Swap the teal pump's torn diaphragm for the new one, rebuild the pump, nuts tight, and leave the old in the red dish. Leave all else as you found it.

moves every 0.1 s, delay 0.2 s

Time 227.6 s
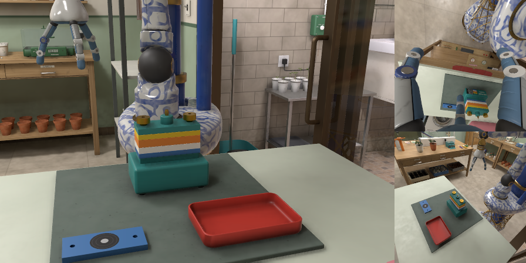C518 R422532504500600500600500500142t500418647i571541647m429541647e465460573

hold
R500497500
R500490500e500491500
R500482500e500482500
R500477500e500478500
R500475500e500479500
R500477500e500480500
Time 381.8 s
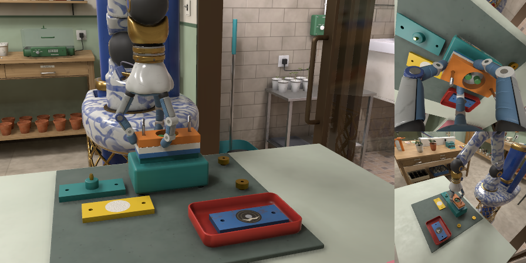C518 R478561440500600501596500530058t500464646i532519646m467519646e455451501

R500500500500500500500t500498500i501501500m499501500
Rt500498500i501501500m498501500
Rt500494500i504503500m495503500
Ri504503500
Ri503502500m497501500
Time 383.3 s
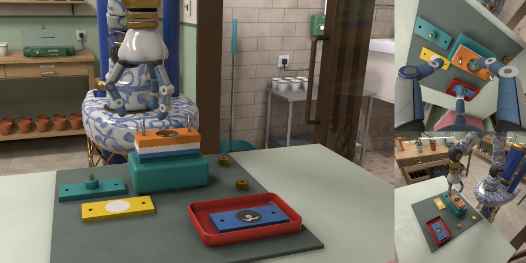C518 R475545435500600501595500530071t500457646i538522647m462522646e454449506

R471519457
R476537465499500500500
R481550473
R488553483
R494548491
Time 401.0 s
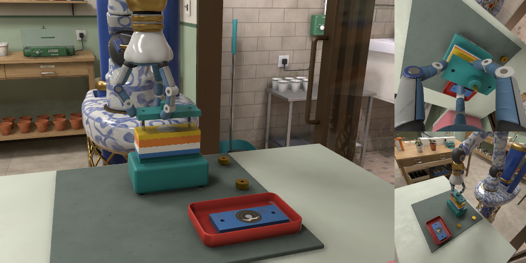C518 R478547440501600500595499530057t500465646i531518646m467519646e454448509

R500505500
R500503500
hold
hold
R501500501498500502500
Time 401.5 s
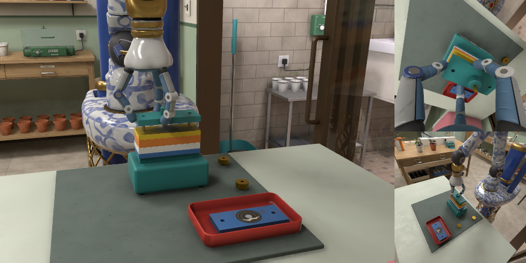C518 R478550440501600500595499530057t500465646i531518646m467519646e454448508

R501502502496500503500
R501503502497500502500
R501504501i482493494m520492494
R501506501
R501506501
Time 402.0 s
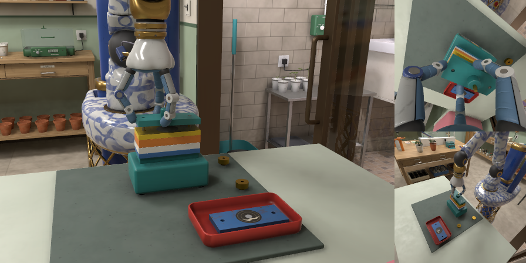C518 R478551441498600495595503530057t500464646i531518646m467519646e455448509

R501504501
hold
hold
hold
R500502499502500498500
R499505498504500497500t500509498i486495496m515494496
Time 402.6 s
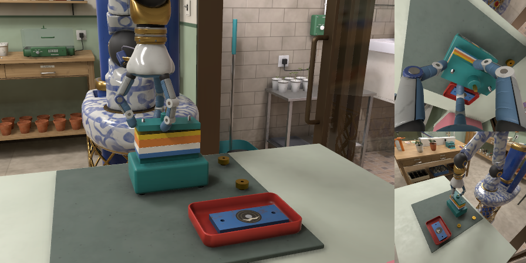C518 R478553441498600495595503530057t500464646i531518646m467519646e455448508

R499505498t500503499i495498499m505498499
Rt500499500i501500500m499500500
R500501500501500500500t500498500i501500500
Rt500498500i501501500m499500500
Rt500498500i501501500m498501500
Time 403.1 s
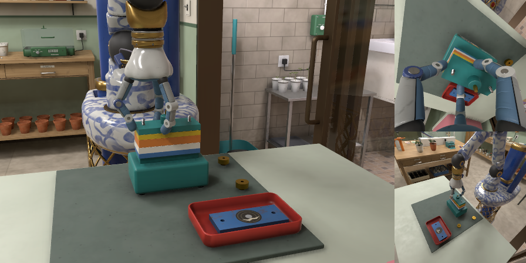C518 R478554440501600499595500530059t500464646i532519646m466520646e454449506

Rt500495500i504503500m496503500
Ri505503500m496503500
Rt500496500i504503500m498502500
R500498500t500497501m499500500
R500493500
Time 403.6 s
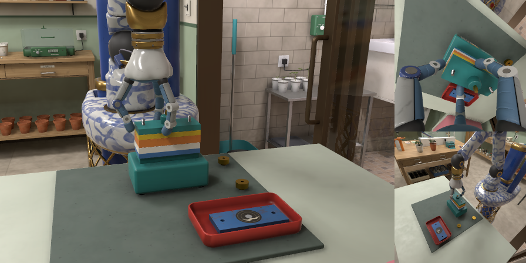C518 R478555440501600500595499530068t500459646i536521646m462522646e454449505

R500487500500499500500t500502501i498499501m502498501
R501480501500498500500t500508500i493496500m507496500
R505474504500497500500t500512500i490494500m510494500
R515472511500493500500t500512500i490494500m511494500
R527473519500489500500t500507500i490494500m510494500
